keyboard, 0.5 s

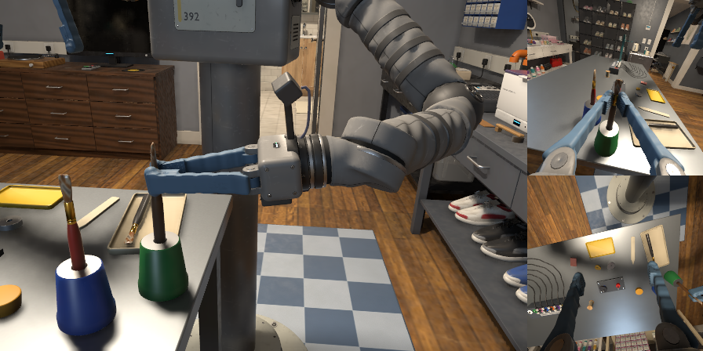R -365 55 683, 0 100 0, 99 0 -12, 124. L -117 183 445, -99 13 -2, -2 0 100, 8. Camera 338, 1 37 93, 100 -2 0

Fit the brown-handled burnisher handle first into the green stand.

L> f9 x1
